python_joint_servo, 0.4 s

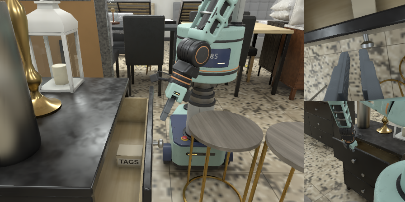R joints -2 68 -27 95 53 4 35, 604 -265 682, 22 -39 -89, -97 1 -24, 14. Torso joints 114. Camera 1182 -287 1023, -91 -1 -42, -1 100 1
arm.servo_j([-0.030, 1.193, -0.475, 1.664, 0.928, 0.077, 0.614])
arm.gripper.move(0.014)
torso.move(0.114)

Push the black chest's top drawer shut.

arm.servo_j([0.089, 1.241, -0.408, 1.596, 0.897, -0.003, 0.574])
